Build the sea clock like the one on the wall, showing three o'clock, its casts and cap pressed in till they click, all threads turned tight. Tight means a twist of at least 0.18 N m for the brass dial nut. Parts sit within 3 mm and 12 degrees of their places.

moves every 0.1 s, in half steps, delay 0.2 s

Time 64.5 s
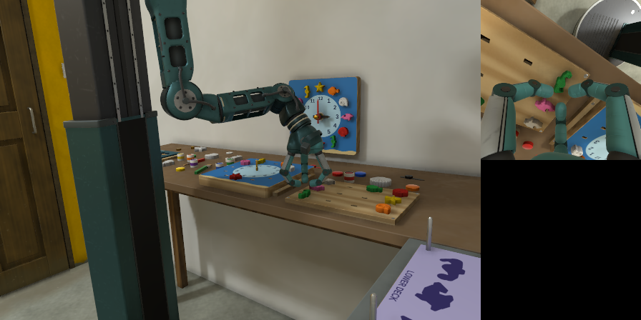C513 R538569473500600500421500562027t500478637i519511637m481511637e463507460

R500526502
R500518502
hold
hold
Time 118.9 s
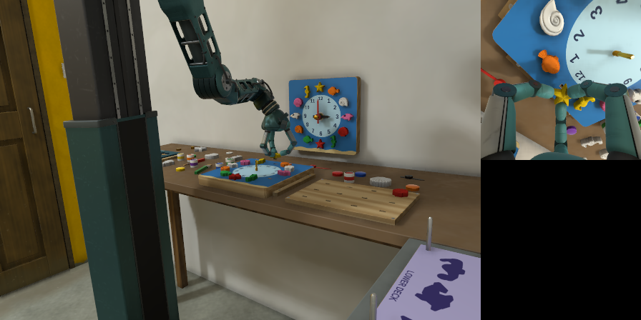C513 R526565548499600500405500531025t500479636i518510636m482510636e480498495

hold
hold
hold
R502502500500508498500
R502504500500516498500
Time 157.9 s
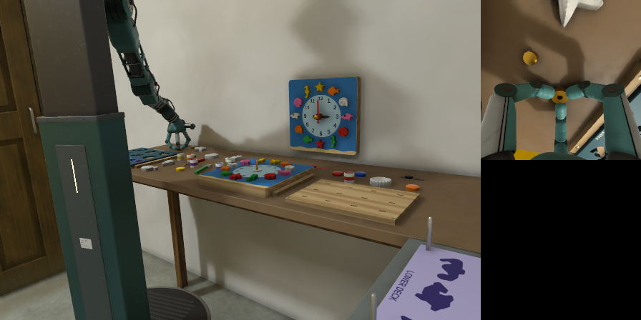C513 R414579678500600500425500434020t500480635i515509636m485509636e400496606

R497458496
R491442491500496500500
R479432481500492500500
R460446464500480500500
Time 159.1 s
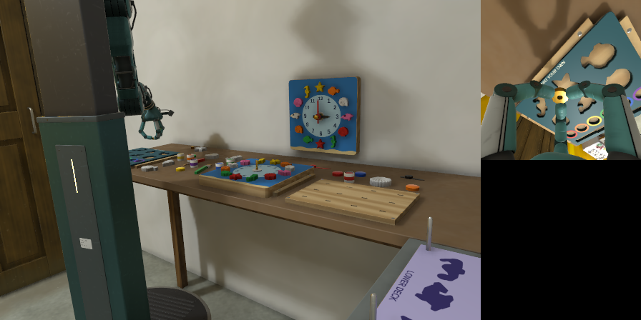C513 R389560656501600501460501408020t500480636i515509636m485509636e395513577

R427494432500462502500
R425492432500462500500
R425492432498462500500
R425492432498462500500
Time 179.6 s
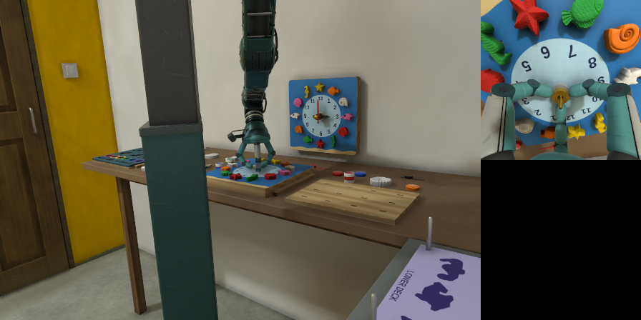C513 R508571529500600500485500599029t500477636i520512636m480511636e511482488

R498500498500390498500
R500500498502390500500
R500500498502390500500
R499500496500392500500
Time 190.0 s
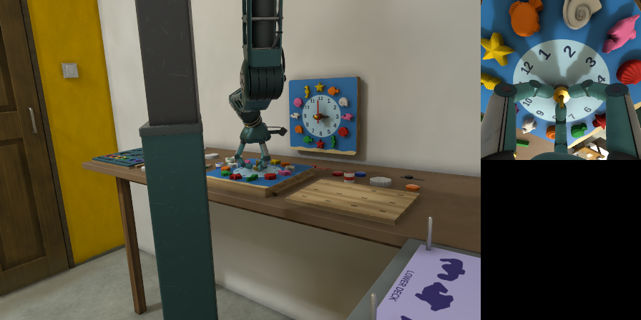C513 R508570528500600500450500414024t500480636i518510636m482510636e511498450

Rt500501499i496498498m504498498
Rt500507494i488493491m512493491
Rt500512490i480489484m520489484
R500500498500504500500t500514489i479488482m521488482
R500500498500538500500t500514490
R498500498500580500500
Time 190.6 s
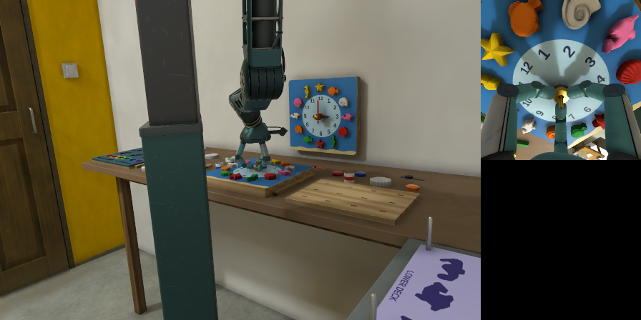C513 R508570528500600500449500414020t500483635i516509636m484509636e511498450

R498500498500604500500
R498500500500610500500
R498500500500612500500
R498500500500612500500
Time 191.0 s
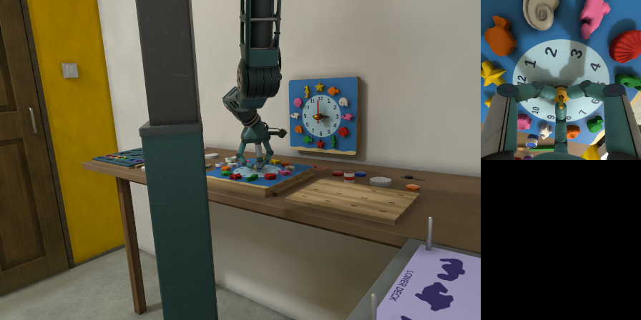C513 R508570528500600500416500445020t500483635i516509636m484509636e509497456

R498500502500610500500
R498500502498610500500
R498500502498610500500
R499500504500610500500
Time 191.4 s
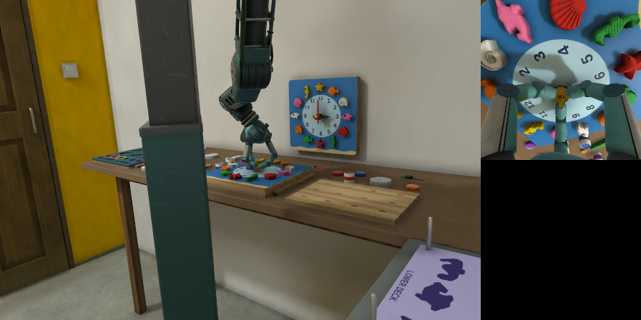C513 R508570528500600501402500521020t500483635i516509636m484509636e505492471

R499500504500610500500
R501500504500610502500
R501500504500610502500
R501500504500612500500
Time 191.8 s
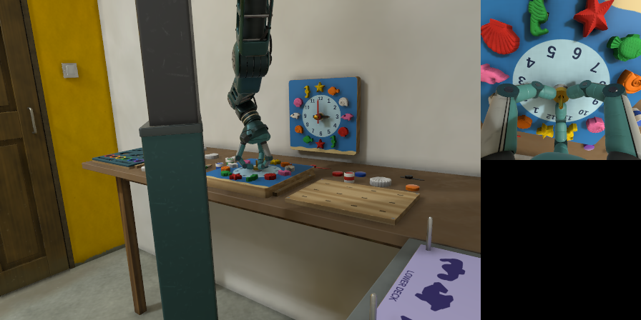C513 R508570528501600500445500584020t500483635i516509636m484509636e507484484

R501500504500612500500
R501500504502610502500
R503500504502610502500
R503500504502610502500
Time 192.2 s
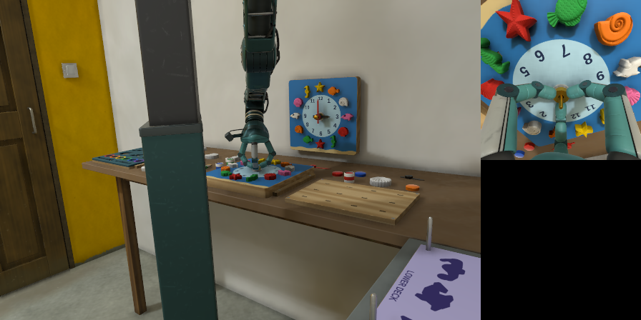C513 R508570528501600499520501598020t500483635i516509636m484509636e513482487

R503500504500612500500
R503500504500612500500
R502500502502612500500
R502500502502612500500
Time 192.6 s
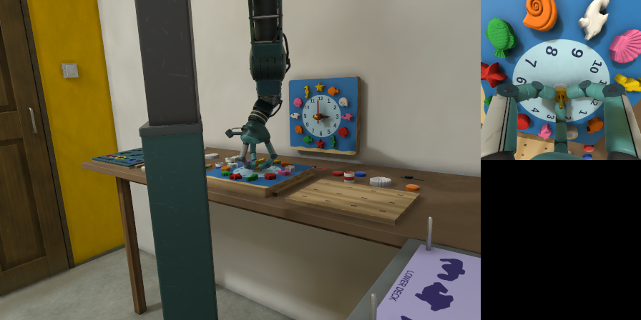C513 R508570528500600499583500555020t500483635i516509636m484509636e517489477

R502500500502610500500
R502500500502610500500
R502500500502612500500
R502498500502606500500
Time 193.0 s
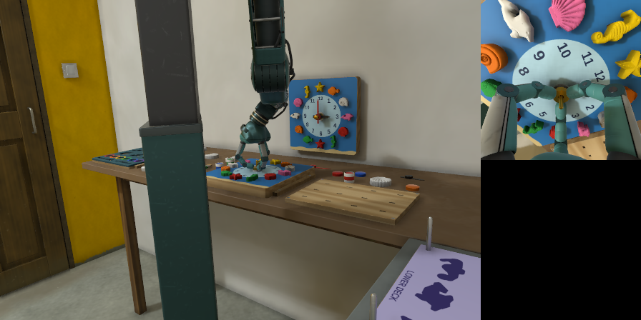C513 R508570528500600499598499480020t500483635i516509636m484509636e517495462

R502498500502572500500
hold
R502498500502506500500
hold
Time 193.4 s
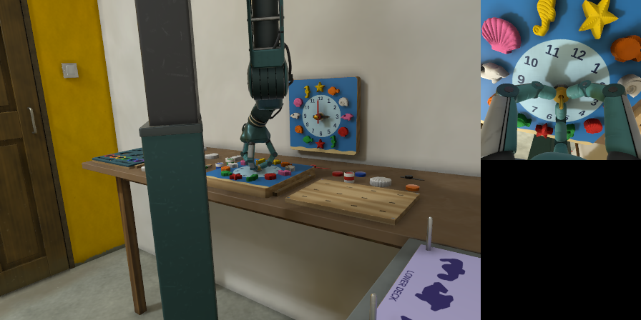C513 R508570528500600499563499423020t500483635i516509636m484509636e515498451

Rt500511492i483490487m517490486
Rt500504497i493496495m507496495
Rt500499500i500500501m500500501
Ri501501500m499501500
Rt500498500i502501500m498501500
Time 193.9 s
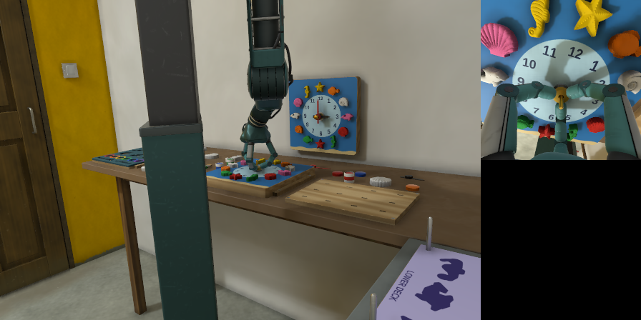C513 R508570528500600500561500421020t500483635i516509636m484509636e515498450

Rt500497500i503502500m498501500
Rt500496500m497502500
Ri502501500
hold
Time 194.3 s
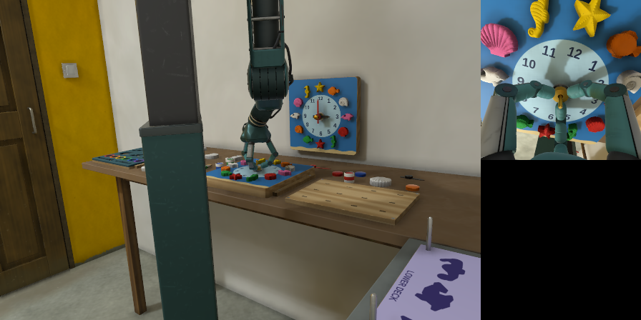C513 R508570528500600500561500421024t500480636i518510636m482510637e515498450

Rt500499501
R500500500500496500500
R500500500500462500500
R502500500500420500500
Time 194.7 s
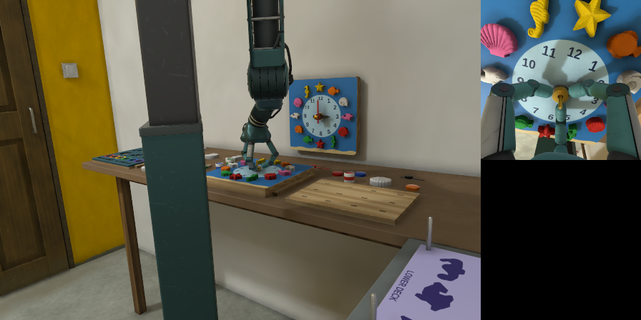C513 R508570528500600500561500421029t500477636i520511636m480512637e515498450

R502500502500396500500
R500500502500390500500
R501500504500390500500
R501500504498392500500
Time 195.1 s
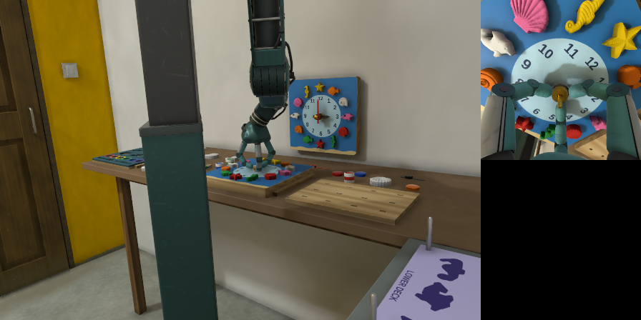C513 R508570528500600500594500466030t500477637i520511636m480512637e516497457

R498498502498390500500
R498498500498390500500
R498498500500392500500
R498500500500392500500
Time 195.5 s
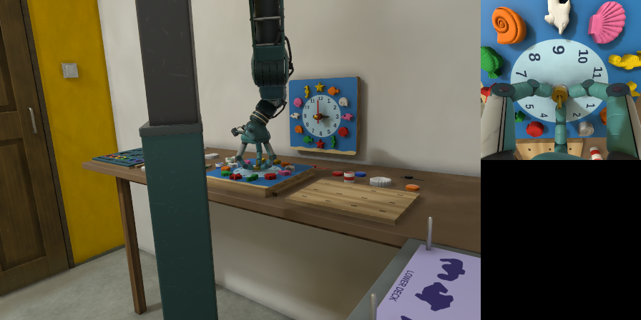C513 R508570528500600500590500543030t500477637i520511636m480512637e518491472

R498500500498390500500
R498498500498390500500
R498498500500392500500
R498500500500392500500
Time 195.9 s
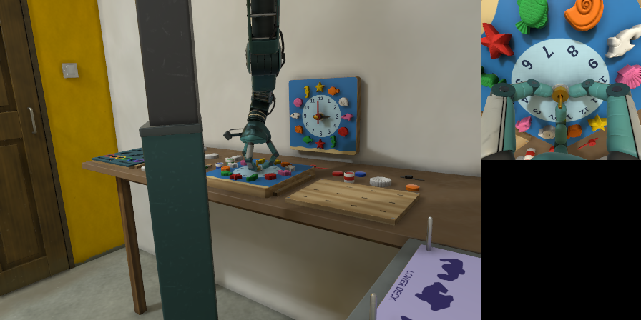C513 R508570528500600500534500594030t500477637i520511636m480512637e515484485

R498500500500390500500
R498500500500390500500
R498500498500392498500
R498500498500392498500
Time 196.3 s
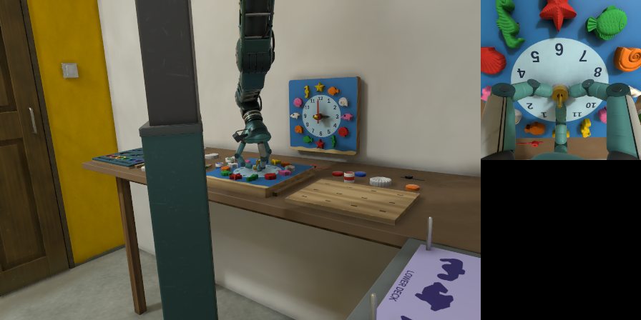C513 R508570529500600500457500590030t500477637i520511636m480512637e509483487

R499500496500390500500
R499500496500390500500
R501500496502392500500
R500500498502392500500
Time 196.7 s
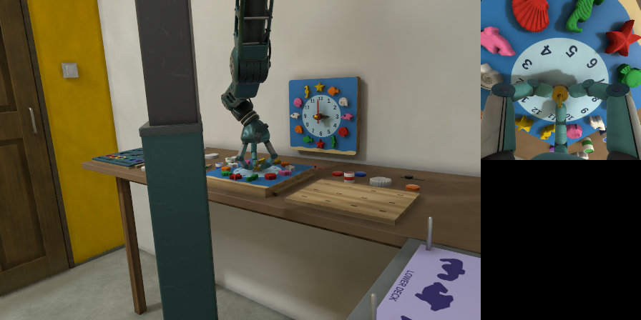C513 R508570528500600500406500534030t500477637i520511636m480512637e505489476

R502500498500392500500
R500500498500390500500
R502502498500390500500
R502500498502396500500
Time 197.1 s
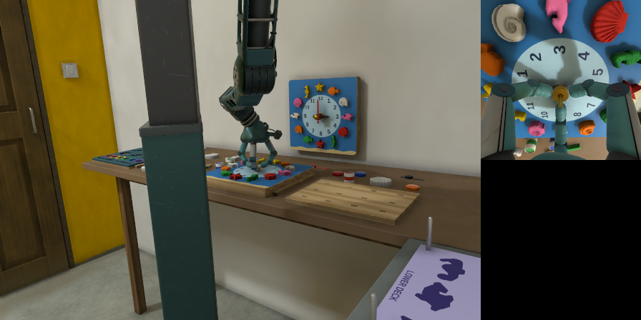C513 R508570528500600500409500458030t500477637i520511636m480512637e507495461

R502500500502432500500
R502500500502472500500
hold
Rt500503500i498499500m502499500
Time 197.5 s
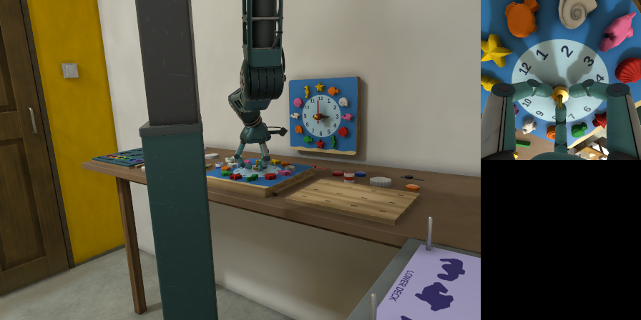C513 R508570528500600500449500414030t500477637i520511636m480512637e511498450

Rt500506500i496498500m505497500
hold
Rt500504500i496498500m505497500
Rt500502498i496498498m504498497
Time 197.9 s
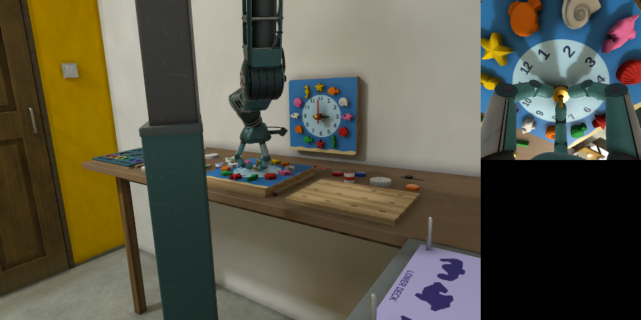C513 R508570528500600500450500414024t500480637i518510636m482510637e511498449

Rt500511491i485491488m516491487
Rt500519484i476486476m525486475
Rt500522482i473484471m527484471
R500500498500504500500i473484472
R498500498500538500500t500521483m527484472
R498500498498580500500i474485473m527485473
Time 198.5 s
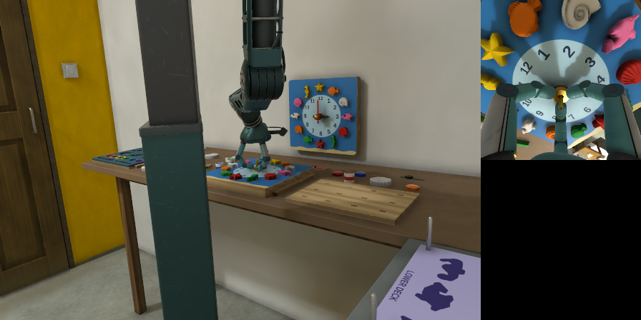C513 R508570528500600500449500414020t500482636i516509636m484509636e511498449

R498500498498604500500t500520484i474485474m526485474
R498500500500610500500
R498500500500612500500t500519485i475485475m525485475
R498500502500610500500i475486476m525486476
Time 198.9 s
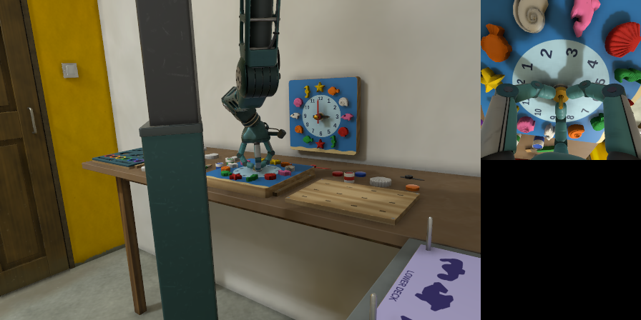C513 R508570528500600500411500454020t500482636i516509636m484509636e509497456

R498500502500610500500
R498500502500610500500t500518486
R499500504498612500500
R499500504498612500500
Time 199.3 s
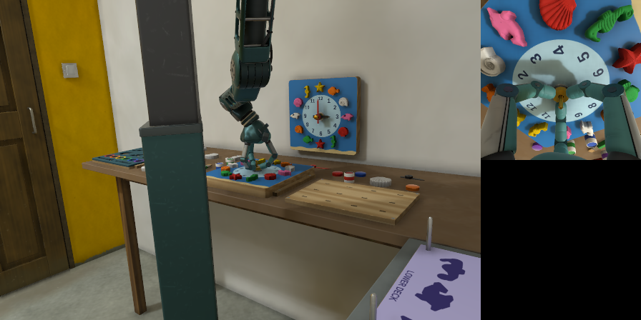C513 R508570528500600501405500530020t500482636i516509636m484509636e505492470

R501500504500610502500
R501500504500610502500
R501500504500610500500
R501500504500610500500
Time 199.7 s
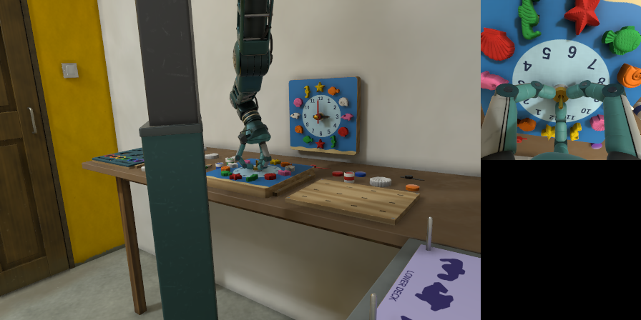C513 R508570528500600500454500589020t500482636i516509636m484509636e507484484

R501500504500612500500
R503500504502612502500
R503500504502610502500
R502498502502610500500
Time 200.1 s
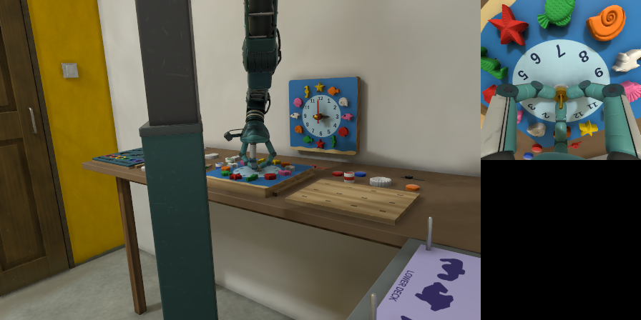C513 R508570528501600499530501595020t500482636i516509636m484509636e513482487

R502498502500610500500
R502498502500610500500
R502500502502610500500i476486477m524486477
R502500500502612500500
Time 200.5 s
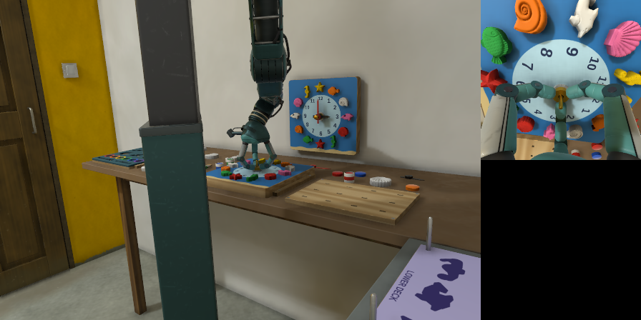C513 R508570528500600499588500547020t500482636i516509636m484509636e517489477

R502500500502612500500
R502500498502612500500
R500502498502612500500t500518487i478487479m523486477
R502502500502606500500t500518487m523486478
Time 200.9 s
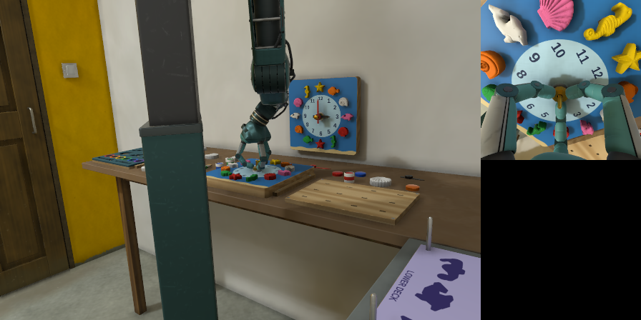C513 R508570528500600499596500471020t500481636i515509636m484509637e517495462

R502504500502572500500t500517487m522487479
R502504500502534498500m522487479
Ri478487479
hold
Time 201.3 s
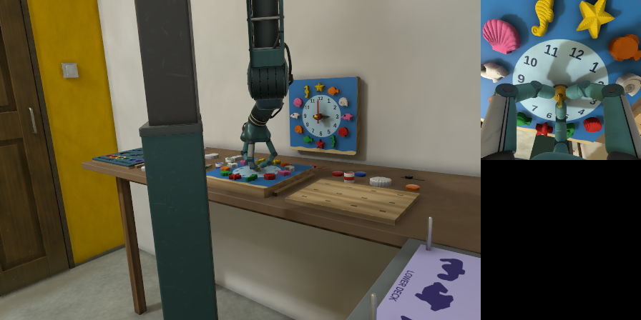C513 R508570528499600500563500422020t500481636i515509636m485509636e515498451

hold
Rt500510493i487492489m514492489
Rt500501499i498499499m502499499
Rt500499500i501500500m499500500
Rt500498500i502501500m499501500
Rt500497500m498501500
R502502500500500500500t500497500i503502500m497502500
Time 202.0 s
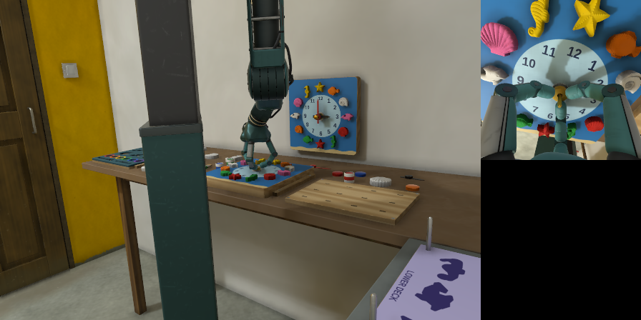C513 R508570528500600500561500421020t500481636i515509636m484509636e515498450

Rt500497500i503502500m496502500
hold
R500500500t500499500
hold
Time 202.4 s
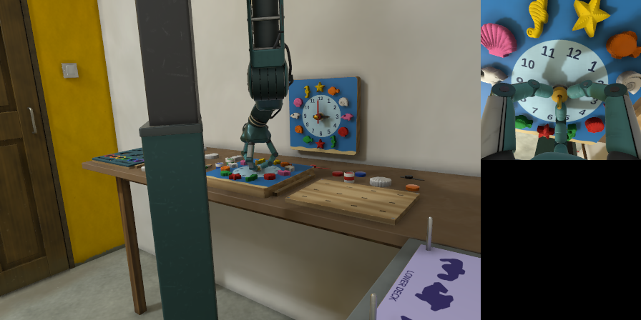C513 R508570528500600500561500421027t500477636i518510636m482511636e515498450

R500500500500480500500i501501500
R500500502500438500500
R502500502500404500500
R501498504500390500500
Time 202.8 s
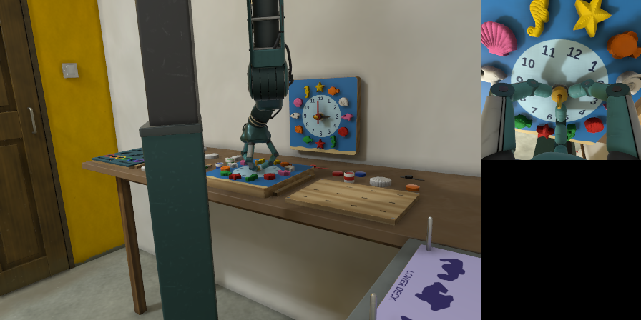C513 R508570528500600500565500424030t500476636i519511636m480512636e515498450

R501498504500388500500
R501500504500388500500
R500500502500408500500
R498498500498450502500
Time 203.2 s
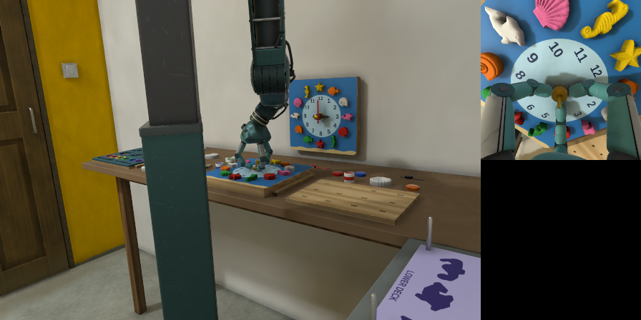C513 R508570528500600500599500487030t500476636i520512636m480512636e517495463

hold
hold
Rt500505500i496498500m504498500
hold
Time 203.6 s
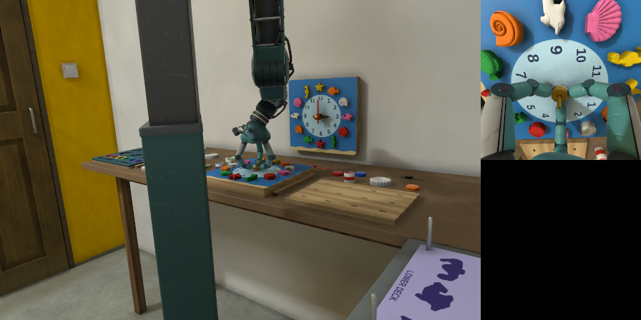C513 R508570528499600500596501529030t500476636i520512636m480512636e518492471

Rt500505500m504498500
Rt500499500i496498500m504498500
Rt500500499i498499499m502499499
Rt500502498i497498498m504498498
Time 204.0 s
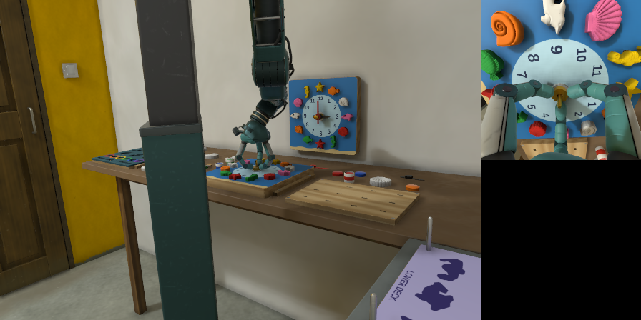C513 R508570528499600499596501528023t500480637i517510636m483510636e518492471

R502502500500520500500t500504498i497498498
R500502500500562498500
R500502500500596498500
R502502498502612500500
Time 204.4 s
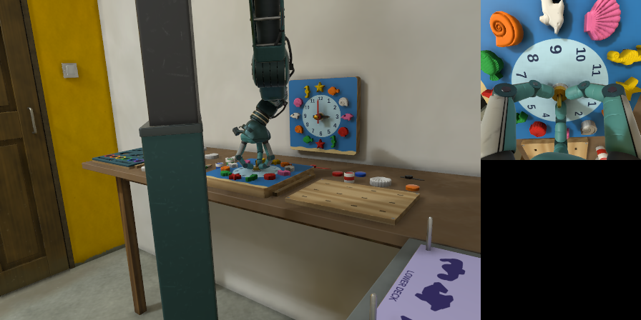C513 R508570528499600499597501524020t500479636i515509635m485509636e518492470

R502502498502614500500t500504499m504497498
R500502498500612500500t500504499i496497498m505497497
R500502500502592500500t500505498m505497497
R500504500502552502500i495496497m506496496
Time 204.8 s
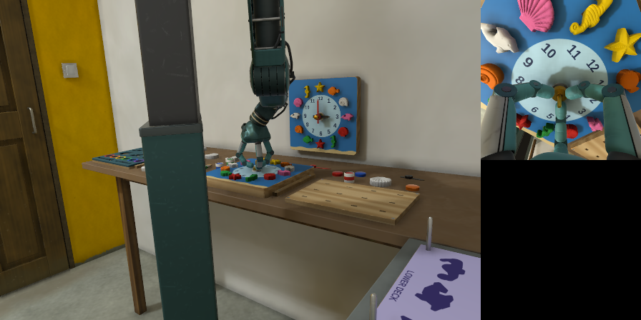C513 R508570528500600499588500453020t500480636i515508635m485509636e516497456

Rt500505497i494496496m507496495
R500502500500504500500
Rt500506497i493495495m509495494
hold
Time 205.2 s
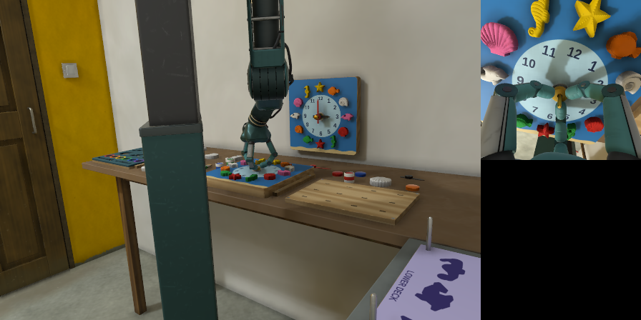C513 R508570528499600500561501421020t500481636i515509636m484509636e515498450

Rt500507496i491494494m510494493
Rt500504498i495497497m506496497
Rt500501500i499500500m501500500
Rt500499500i501500500m499500500
Rt500498500i502501500m498501500
Rt500497500i503502500m497501500
R500502500t500496500i503502500m497502500
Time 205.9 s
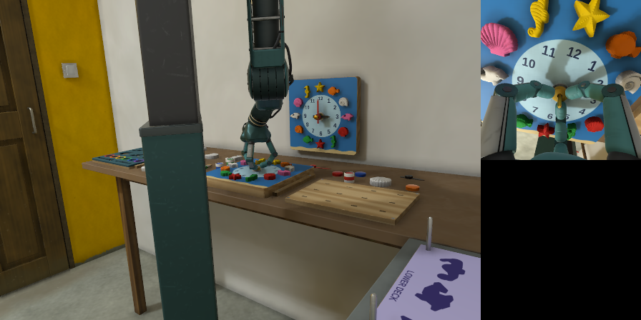C513 R508570528500600500561500421020t500480636i515509636m484509636e515498450

Rt500498500i503502500
Rm498501500
R500500500500480500500
R502500500500438500500
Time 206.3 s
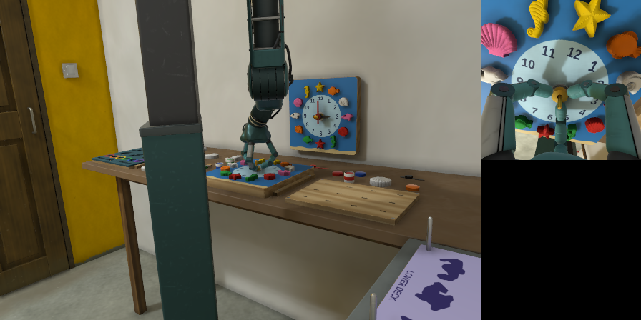C513 R508570528500600500561500421027t500477636i518510636m481511636e515498450

R502500502500404500500i501501500
R501500504500390500500
R501500504500388500500
R500498502500388500500
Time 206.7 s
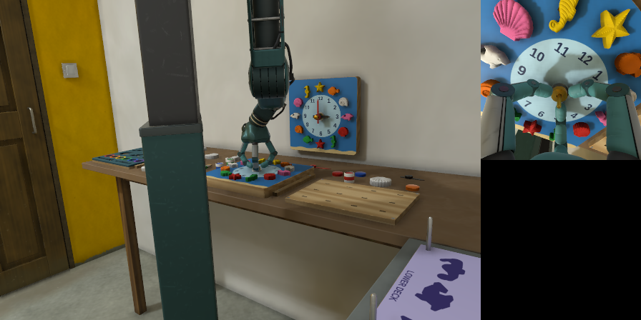C513 R508570528500600500586500449029t500477636i519511636m480511636e516497455

R500498502500388500500
R498498502498388500500
R498500502498388500500
R498500500498390500500
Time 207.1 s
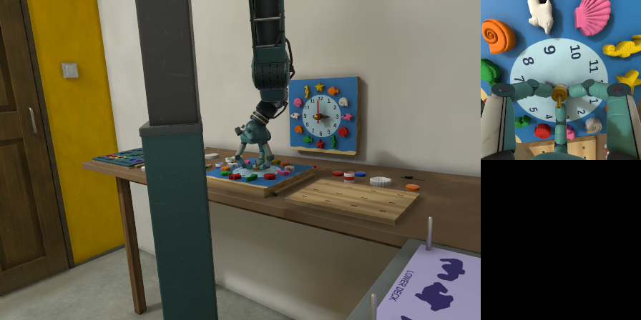C513 R509570528500600501596499526030t500477636i520512636m480511636e518492470

R498500500500390500500
R498498500500388500500
R498498500500388500500
R498498500500390500500
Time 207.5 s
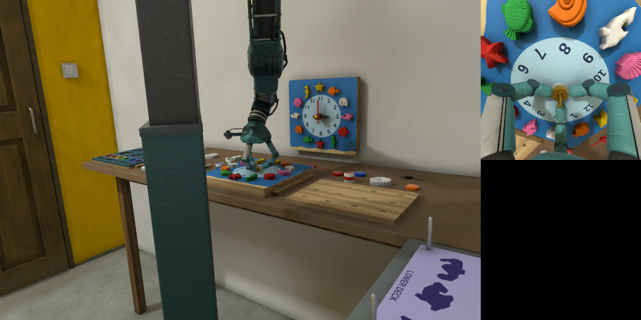C513 R508570529500600500548500588030t500477636i520512636m480511636e515485484

R498500498500390498500
R498500498500390498500
R498500498500388500500
R500500498500388500500
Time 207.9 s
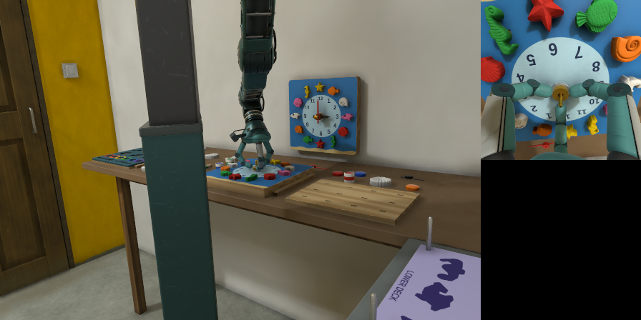C513 R508570529500600500471500596030t500477636i520512636m480511636e509483487

R500500498500388498500
R500500498500390498500
R500500498500410500500
R502500498500450500500
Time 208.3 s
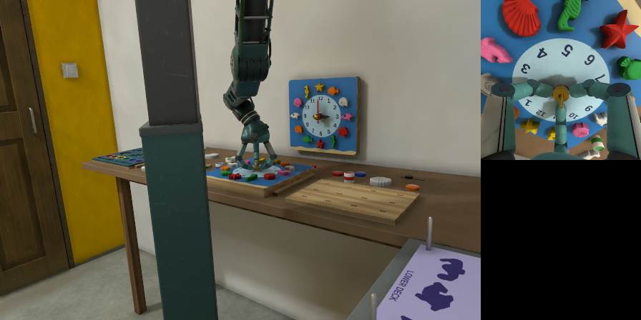C513 R508570529500600500411500546030t500477636i520512636m480511636e505489476

hold
hold
Rt500505500i496498500m504498500
hold
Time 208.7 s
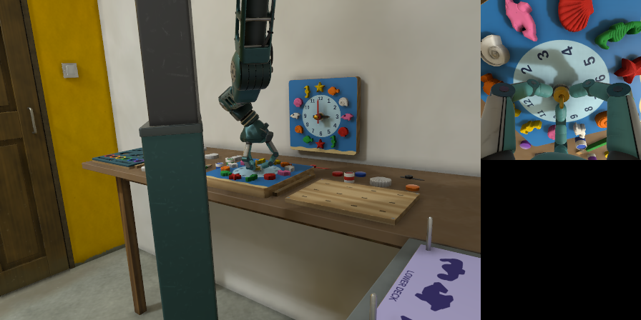C513 R508570528500600500400500505030t500477636i520512636m480511636e506493468

Rt500505500m504498500
Rt500504500m504498500
Rt500501500i501500500
Rt500501498i496497497m504498497
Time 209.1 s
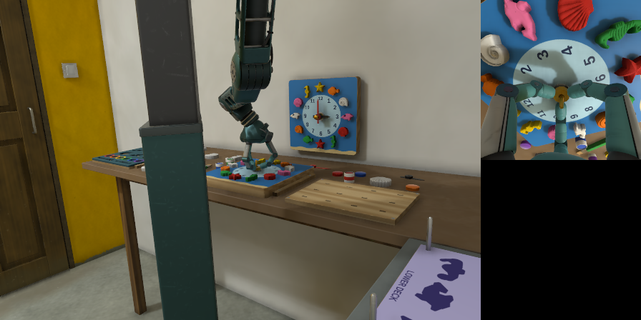C513 R508570528500600500400500506022t500481636i517510636m483510636e506493468

R498502500500520500500
R498502500500562500500t500502498i494497498m505497497
R500502500500596500500
R502502502500610500500t500504499
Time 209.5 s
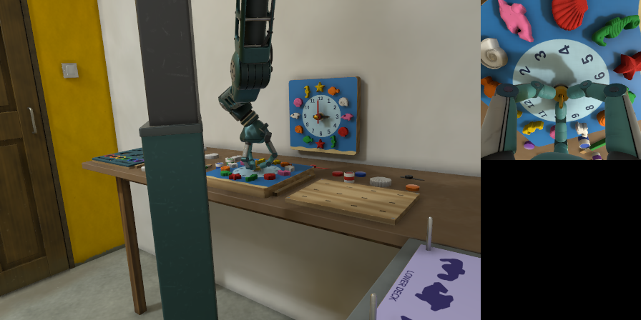C513 R508570528500600500401500516020t500481635i516509635m485509636e505492469

R502502500498612500500i495497497
R500502500500612500500t500505498i494496497m505497497
R502504502500612500500
R502504500498612502500i493496496m506496496
